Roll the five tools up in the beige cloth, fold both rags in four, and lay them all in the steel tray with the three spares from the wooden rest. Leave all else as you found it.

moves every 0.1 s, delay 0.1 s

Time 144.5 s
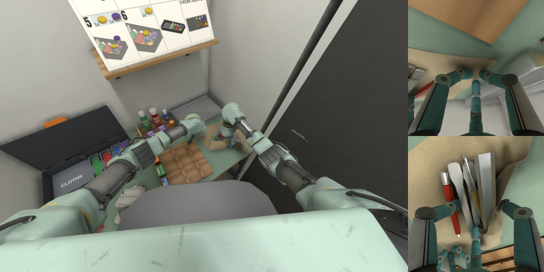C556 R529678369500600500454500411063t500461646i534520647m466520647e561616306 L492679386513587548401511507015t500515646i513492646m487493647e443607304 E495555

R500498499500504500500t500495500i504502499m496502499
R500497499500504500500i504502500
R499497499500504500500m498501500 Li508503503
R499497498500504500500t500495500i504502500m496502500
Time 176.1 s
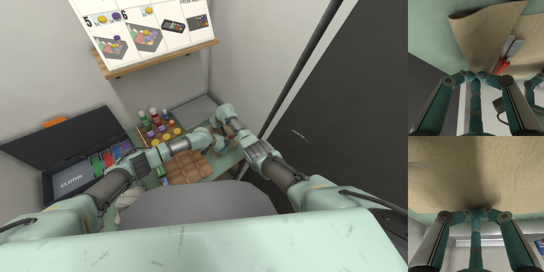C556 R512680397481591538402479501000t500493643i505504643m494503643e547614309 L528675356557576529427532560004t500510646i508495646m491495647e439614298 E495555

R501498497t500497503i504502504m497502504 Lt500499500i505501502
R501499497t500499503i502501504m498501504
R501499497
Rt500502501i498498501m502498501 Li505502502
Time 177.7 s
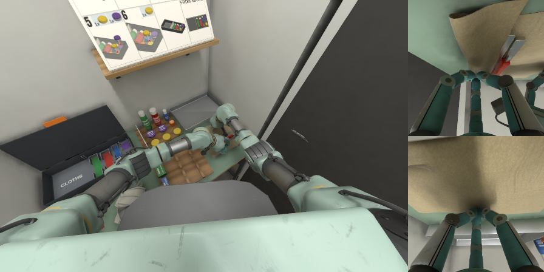C556 R513680397481591538402479501000t500496647i504505648m494505649e547614309 L528674357557576529427532560005t500510647i509495647m491495647e439614299 E495555

R500495497
R501491496 Lt500500499i503503501
R501487496
R501485496 Lt500499499
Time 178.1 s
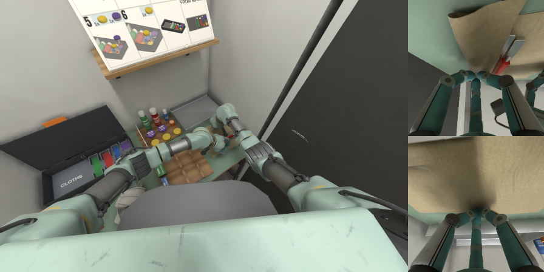C556 R513679396481591538402479501000t500496647i504505648m494505649e548615308 L528674356558576529427532560005t500511647i508495646m491495647e439614298 E495555

R501484496
R501487496t500500499i499497498m503497498 Li504502501
R501491497
Rt500500499 Lt500498500i504502501
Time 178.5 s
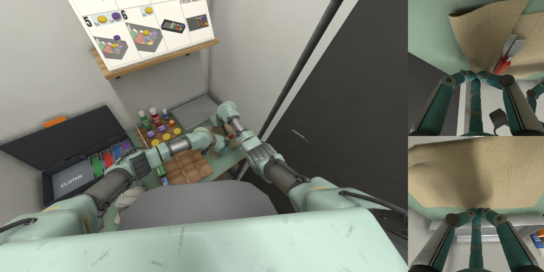C556 R513674395481591538402479501000t500495648i506505648m493504649e550616307 L528674356557576529427532560004t500511646i508496646m491495647e439614298 E495555

Rt500508496i490492494m511493493
Rt500510495i488492493m513493492
Rt500506497i492495496m508495495
Rt500504498i496496497m505497497
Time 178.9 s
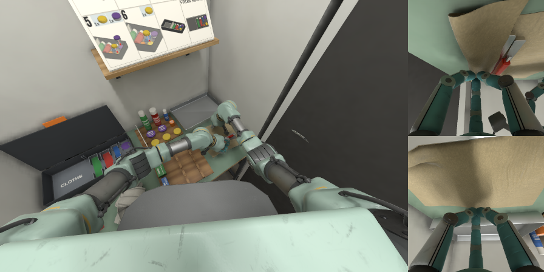C556 R513674395481591538402479501000t500494648i506505648m493504648e550616307 L528674356557576529427532560004t500510647i508495646m491495647e439614298 E495555

Rt500503498i496497497
hold
Rt500504498i495496497m506497497
Rt500505497i494496497m507497496
hold
Li504502502
Ri493495496m507496496
R501499499500501500500 L501501497 B500500501
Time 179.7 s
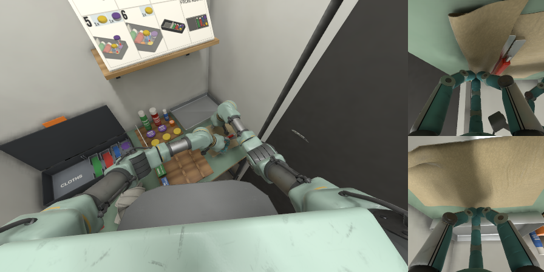C556 R513674395481591538402479501000t500494647i506505648m493504648e550616307 L528674356557576529427532560004t500510647i509495647m491495647e439614298 E495555

R504499498 L503501497500501500500i504502501 B500500503
R509498498500502500500i494496496m507497496 L506501496 B500501506
R514498497500502500500 L510501495500502500500 B501501509
R518498496500503500500 L513501494500503501500 B501501512
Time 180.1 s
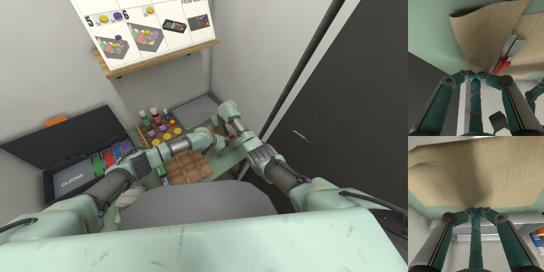C556 R514674395481591538402479502000t500493647i506504648m493504648e550617306 L529674356558576529427532560004t500509646i509495647m491495647e439614298 E495555

R522498495500504500500 L516501493500504501500 B501501515
R526499494500504500500 L519501492500505501500 B501501517
R530498492500505500500i494496497 L522501491500505500500 B502501519
R532499491500505500500 L524501490500505500500 B502502521
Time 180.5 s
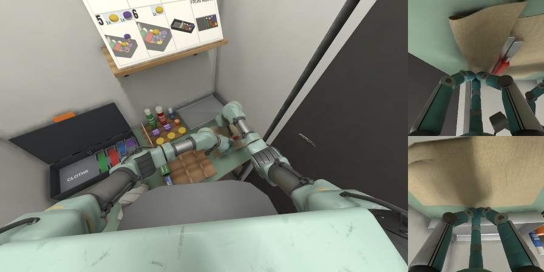C555 R521674398483591539402479506000t500494647i506505647m493504648e554619308 L534675358559576526430532564004t500509646i508494647m491495647e443614303 E495555

R535498491500506500500t500504498 L525501489500506500500 B501502522
R535499490500506500500 L526501488500506501500i505503501 B501502522
R536498489500506500500 L526500487500506501500t500501501 B502501522
R536498488500506500500e517506487 L527500486500506501500 B502501523
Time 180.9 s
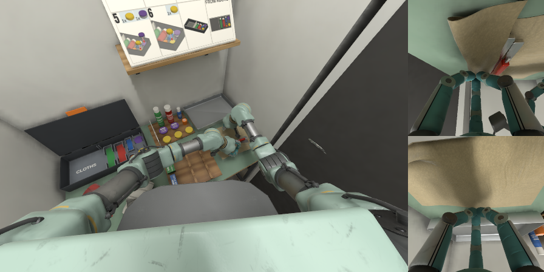C554 R536672391485591539403479511000t500493647i506505648m493504648e566620301 L547672351560576523433532567003t500509646i508494647m491495647e455611298 E495555

R536498489500506500500e517506487 L526501487500506501500t500501500 B501502522
R534499488500506500500 L525501486500506500500i505503501 B501502521
R531498488500506499500m506497496 L523501486500506500500 B501501520
R528499488500505499500 L521501487500505500500 B501501518
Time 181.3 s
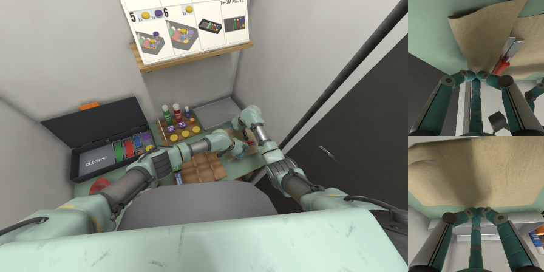C556 R540677387487591540404478518000t500493647i506505648m493504648e564627294 L548677346562576519438532572004t500511647i509495646m491495647e454614297 E495555

R527498490500505500500i494497497 L519501488500505501500 B501501516
R522499490500504500500 L516501489500504501500t500499500i505502501 B501501513
R518498492500503500500m507498497 L513501490500504501500 B501501511
R513499493500502500500 L510501492 B501501508
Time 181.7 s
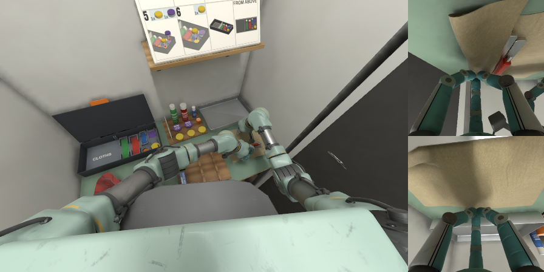C555 R557673382490591541405479525000t500493647i506505648m493504647e576625288 L562674341563576515443532576005t500511647i509496646m491495647e467610296 E495555

R508498495 L506501494i504501501 B500500505
R504498497
R502498498
L500501497i502502501
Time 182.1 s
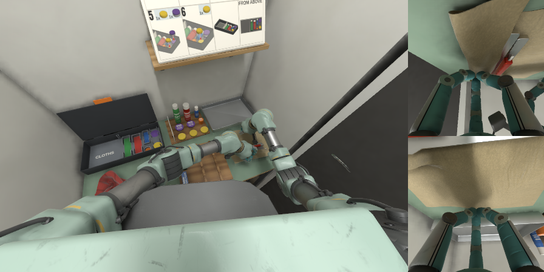C556 R558672378491591541406479526000t500494647i506505648m493505648e576624284 L562672337563577513445532577005t500509646i511495647m491495647e467608293 E495555

hold
Rm506497497 Li500502501
Rt500503498 Lt500502501
Li499503500
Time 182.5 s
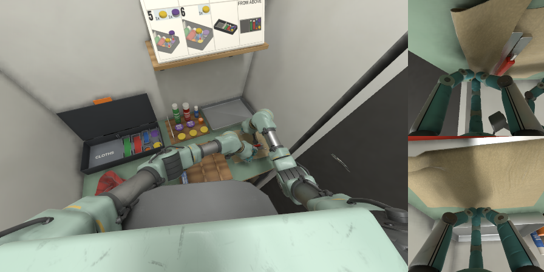C555 R558672378491591541406479526000t500494647i506505648m493505648e575623285 L562672337563577513445532577005t500508646i512494648m491495647e467608294 E495555

Lt500503502i498503499
hold
Ri495497497 Lt500504502i498503498
Li497503498
hold
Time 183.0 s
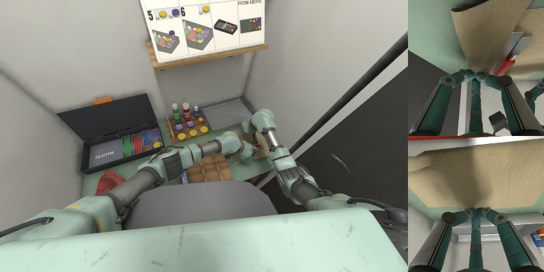C555 R558672378491591541406479526000t500493647i506505648m493504648e575623285 L562672337563577513445532577004t500508646i510495648m491495647e467608294 E495555

Rt500504498 Lt500505502
L499498499500500500500
Lt500505502
Li499501499
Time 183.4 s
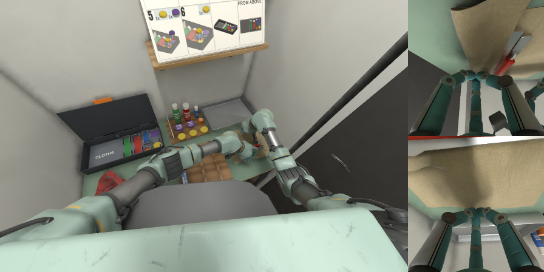C555 R558672378491591541406479526000t500493647i506505647m493504648e575623285 L562672337563577513445532577003t500509646i509496647m491495647e467608294 E495555

L499499498i500499500
Li500498500
hold
Lt500500501
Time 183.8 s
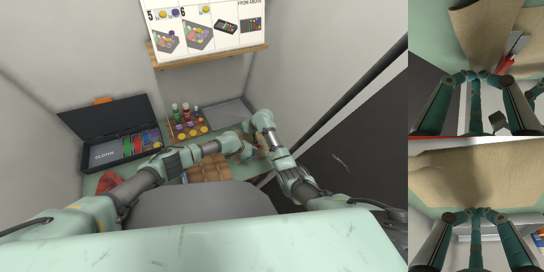C555 R561674380491591541406479527000t500493647i506505647m493504648e578625286 L565674338563577513445532577005t500513648i508496646m491495647e470610295 E495555

R499498499499500500500t500503498i496497497m505498497 Lt500499500
R499499498496500499500t500495499i502501498m499502498
R498499498492501498500t500483500i514508500m487508500 Lt500499499
R498500498489501498500t500480500i520511500m481512500
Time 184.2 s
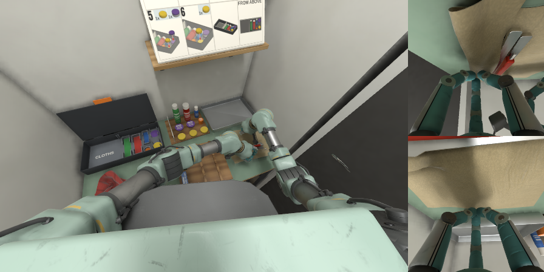C555 R561674379491591540406479527000t500492646i506505647m493504647e578625286 L565674338563577513445532577005t500512648i508495646m491495647e470610295 E495555

R498500498488501497500t500481500 Lt500499499
R498500498488501497500m489506500
R498500498488501497500
R498500498488501498500t500499501m499500500
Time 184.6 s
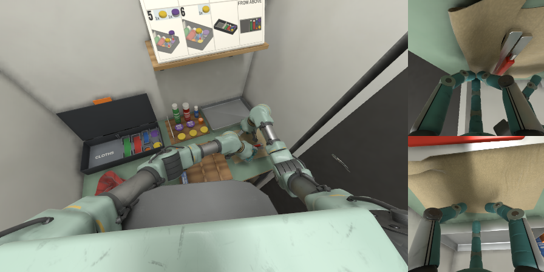C555 R561674379494596528406486530042t500471646i524515647m475515647e575621292 L565674338563577513445532577004t500510646i508495646m491495647e470610295 E495555

R498499498488501498500
R498500498487501497500i500499500
R498500498487501497500t500501500
R498500498487501497500i499499500 Lt500500501
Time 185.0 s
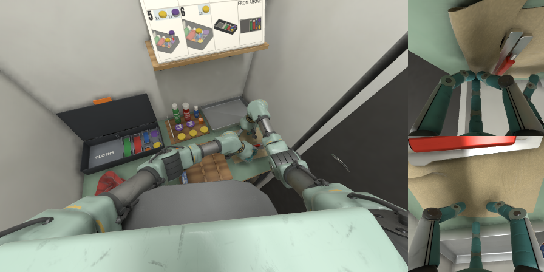C555 R561675378497599515406492533044t500470647i526516647m474515647e571617299 L565674338563577513445532577004t500510646i508495646m491495647e470610295 E495555

R498501498489501497500
R498502498492500498500t500501500
R499504497496500499500
R500505497
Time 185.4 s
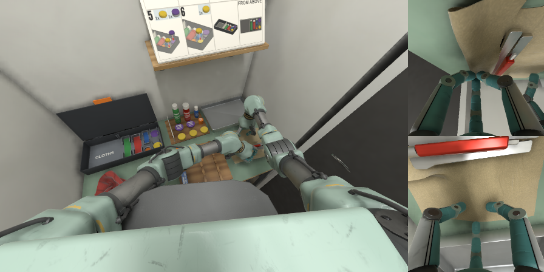C555 R560676378500600501406499534043t500470647i525515647m474515647e567611306 L565674338563577513445532577004t500510647i508495646m491495647e470610295 E495555

R500505497
R499504498
R499503498
R498502498 Lt500500499
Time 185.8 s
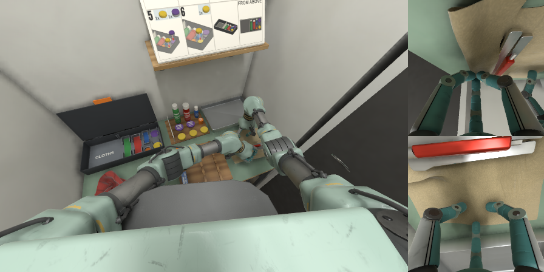C555 R561679377500600500406500534042t500471647i525515647m474515647e566610307 L566674338563577513445532577004t500510647i508495646m491495647e470610295 E495555

R499502498
hold
hold
Rm500500499
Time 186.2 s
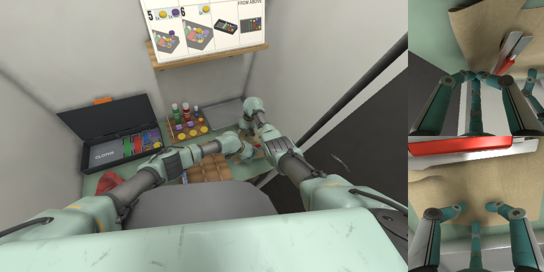C555 R560679378500600500406500534042t500471647i525514647m475515647e566610307 L565674338563577513445532577004t500510646i508495646m491495647e470610295 E495555

hold
Lt500500501
hold
Rm500500501
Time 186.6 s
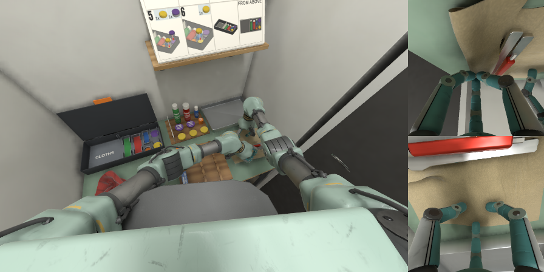C556 R557678376500600500406500534042t500471647i525515647m475515646e563608306 L562672337563577513445532577004t500510646i508495646m491495647e467608293 E495555

hold
Rt500501500i499500500
Rt500506500i495497500m504498500 Lt500501500
R499500496
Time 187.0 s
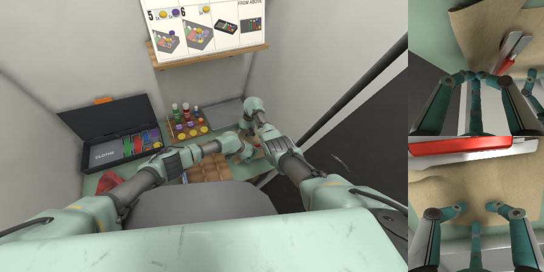C556 R557678376500600500406500534041t500472647i525514647m475514647e563608306 L562672337563577513445532577004t500510647i508495646m491495647e467608293 E495555

R500500495t500506500m504497500
R500500494t500506500i495497500m504498500
R500500494t500505500m504498500
R500500494t500505500i496498500m504498500
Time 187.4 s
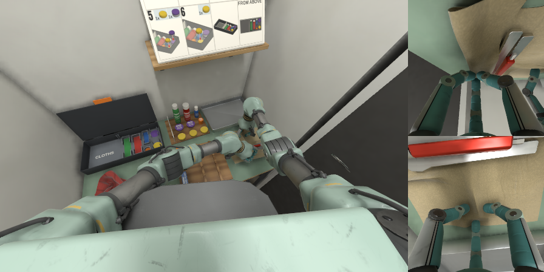C556 R557678376500600500406500534030t500478647i520512647m479512647e563609306 L562672337563577513445532577004t500510647i508495646m491495647e467608293 E495555

R500500494t500505500i496497500m504498500
R500500494t500505500i496497500m504498500
R500500493t500505500i496497500m504498500 Lt500500499
Rt500505500i496497500m504498500
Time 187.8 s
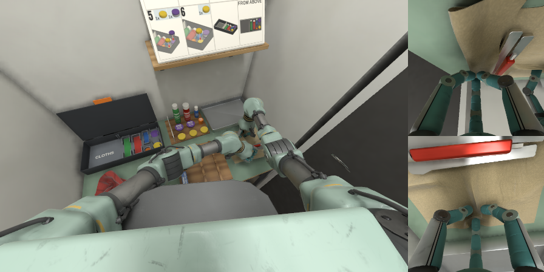C556 R557678375500600500406500534017t500486647i515509646m484509646e564610304 L562672337563577513445532577004t500510647i508495646m491495647e467608293 E495555

R501500494t500505500i496498500m504498500
R501500494t500505500i496498500m504498500
R501500493t500505500i496497500m504497500 Lt500500501
R500500493t500505500i496497500m504497500
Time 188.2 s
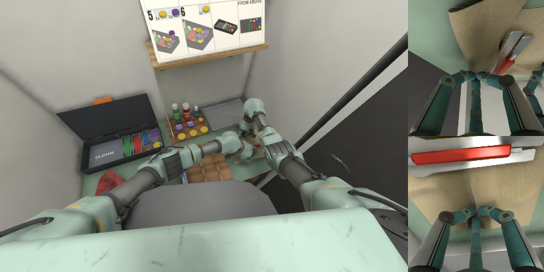C556 R557678374500600501406500534009t500491647i511507647m487508647e564611303 L562672337563577513445532577004t500510646i508495646m491495647e467608293 E495555

R500500493t500505500i496497500m505497500
R501500494t500506499i495496499m505497499
R501501494t500501499i494496499m502498499
Rt500504498i496497498m504497498
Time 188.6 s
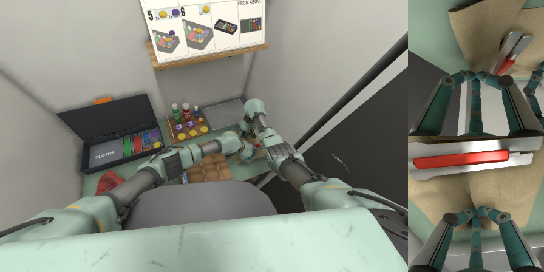C556 R557678373500600501406500534005t500493648i509506648m488507648e565612302 L562672337563577513445532577004t500510647i508495646m491495647e467608293 E495555

Rt500513493i486491491m515491491
Rt500521488i478486483m524486484
Rt500525484i472482477m529483478
hold
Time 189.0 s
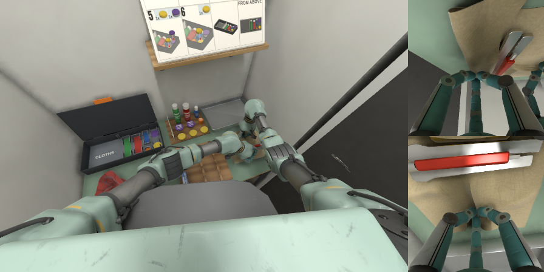C556 R558678372500600501406500534002t500494647i508507648m490507647e565613302 L562672337563577513445532577004t500510647i508495646m491495647e467608293 E495555

hold
Lt500499499
hold
R500499497
R500493496 Lt500501500
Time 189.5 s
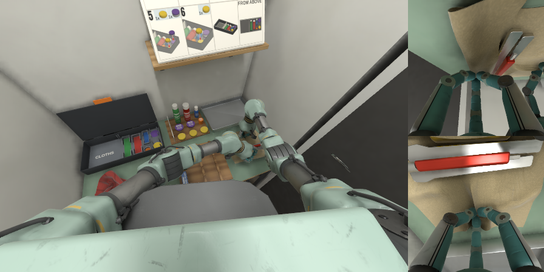C556 R558678372500600501406500534002t500494647i507507647m491507647e565613302 L562672337563577513445532577003t500509646i508495646m491495647e467608293 E495555

R501487495
R502481495
R502477494
R502476492499499503500 Li501500501
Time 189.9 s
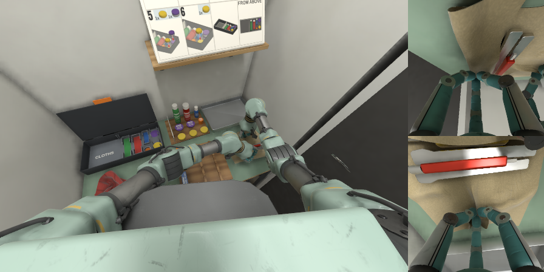C555 R562676373500600500406500534001t500495647i507507647m491507647e569615301 L566674338563577513445532577004t500510646i508495646m491495647e470610295 E495555

R502476489498499506500
R503477488497499508500
R503478486497499508500
R504479485
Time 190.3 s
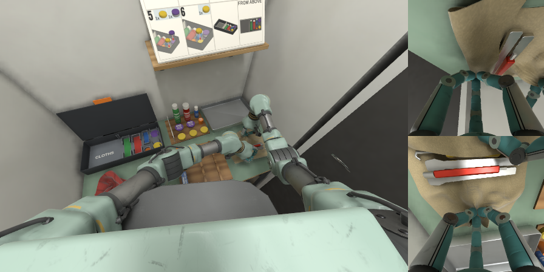C555 R562669370495600499406496534001t500494647i507507647m491506647e570616300 L566674338563577513445532577004t500510646i508495647m491495647e470610295 E495555

R503481483
R503482481 Li500500499
R503484480
R504486480e510506490
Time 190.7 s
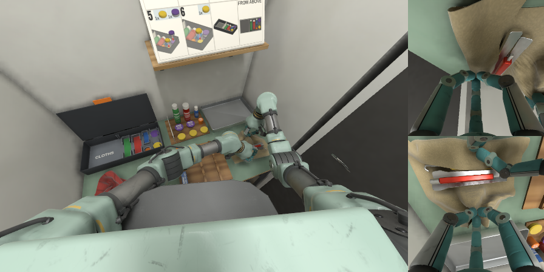C555 R564663364490599497406492533001t500494647i507507647m491506647e572619296 L565674338563577513445532577004t500510646i508495646m491495647e470610295 E495555

R504489479e518503489
R504490479e526500489 Li500500501
R503491480e528498490
R501493485e520497494
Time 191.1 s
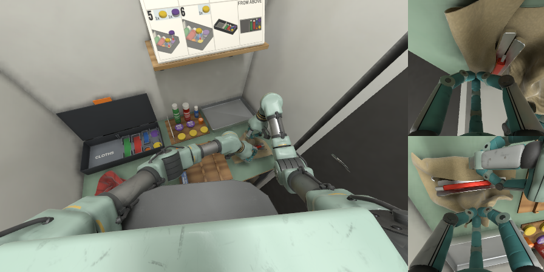C555 R565660358491600497406492533001t500494647i507507647m491506647e580620292 L565674338563577513445532577004t500510646i508494646m491495647e470610295 E495555

Re510498498
Li501501500
hold
hold
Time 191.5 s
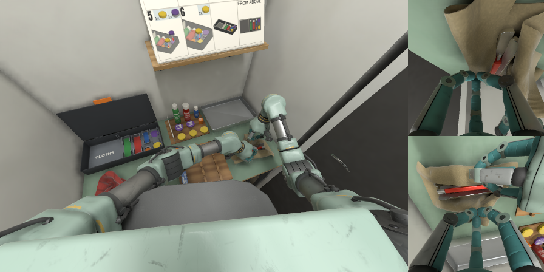C555 R565659356490599497406492533001t500494647i507507647m491506647e582620291 L565674338563577513445532577004t500510646i508494647m491495647e470610296 E495555

hold
Li501502500
hold
hold
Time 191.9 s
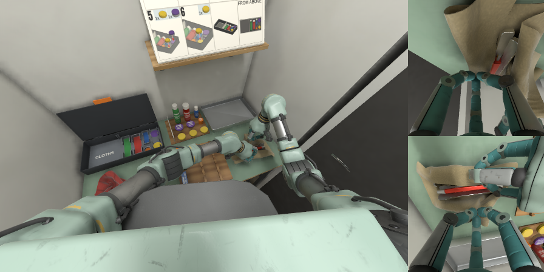C555 R565659356490599497406492533001t500494647i507507647m491506647e582620291 L565674338563577513445532577004t500510646i508494647m491495647e470610295 E495555

hold
hold
hold
hold
